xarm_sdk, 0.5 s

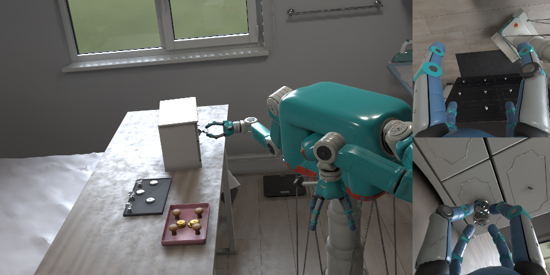R 53 -827 82, 85 -53 1, -49 -79 37, 36, tips 0 -25 123, 25 0 123, 0 25 123, -25 0 123. L 375 253 249, 0 2 -100, 0 -100 -2, 126, tips 0 73 123, 73 0 123, 0 -73 123, -73 0 123. Base. Camera 1284 1073 1065, -49 -77 -41, -81 58 -11
right.set_servo_cartesian([53.2, -827.3, 82.2, 88.2, -68.2, 59.8])
right.set_gripper_position(243)
right.move_thumb(0.0, -25.0, 123.5)
right.move_index(24.8, 0.0, 123.4)
right.move_middle(0.0, 24.5, 123.0)
right.move_ring(-24.6, 0.0, 122.6)
left.set_servo_cartesian([375.1, 252.7, 248.8, -178.9, 0.3, -0.1])
left.set_gripper_position(850)
left.move_thumb(0.0, 72.7, 123.1)
left.move_index(72.8, 0.0, 123.1)
left.move_middle(0.0, -72.8, 123.1)
left.move_ring(-72.8, 0.0, 123.1)
base.move(0.0, 0.0, 0.0)

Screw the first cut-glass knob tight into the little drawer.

right.set_servo_cartesian([53.7, -827.9, 82.3, 89.4, -15.4, 58.4])
right.set_gripper_position(172)
right.move_thumb(0.0, -18.0, 123.3)
right.move_index(18.0, 0.0, 123.1)
right.move_middle(0.0, 19.9, 122.9)
right.move_ring(-19.9, 0.0, 122.7)
left.set_servo_cartesian([375.1, 252.6, 248.7, -178.9, 0.3, -0.1])
base.move(0.0, -0.3, 0.0)
